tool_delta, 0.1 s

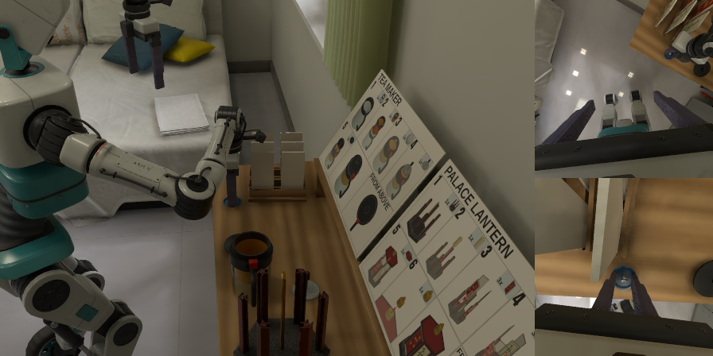R -100 905 1239, 0 100 0, 3 0 -100, 32. L -333 585 1368, 0 100 0, 65 0 -76, 128. Base. Camera 926, 0 56 83, 100 0 0

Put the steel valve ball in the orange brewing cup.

R500500500500500499468 L500500500 B500500500
